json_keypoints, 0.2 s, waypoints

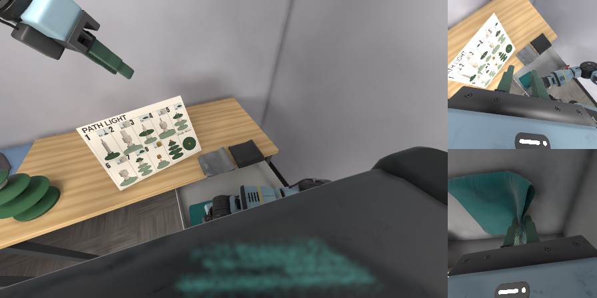R 298 -12 701, 8 30 -95, -99 -10 -11, 14. L 454 83 1318, 39 -41 -83, -73 -68 -1, 35. Base. Head -17 49. Camera 97 -23 1433, 63 -19 -75, -29 -96 0
{"right": {"points": [288.8, -47.5, 815.6, 315.4, -10.0, 703.5, 281.4, -13.4, 699.5]}, "left": {"points": [407.8, 132.0, 1417.5, 434.4, 64.2, 1318.2, 474.3, 101.4, 1318.5]}, "base": [0.0, 0.0, 0.000], "head": [-0.299, 0.849]}

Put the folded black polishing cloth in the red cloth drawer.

{"right": {"points": [286.6, -47.9, 816.5, 317.4, -10.1, 704.8, 275.5, -14.3, 699.9]}, "left": {"points": [407.7, 131.9, 1417.5, 434.5, 64.2, 1318.3, 474.4, 101.5, 1318.7]}, "head": [-0.297, 0.847]}
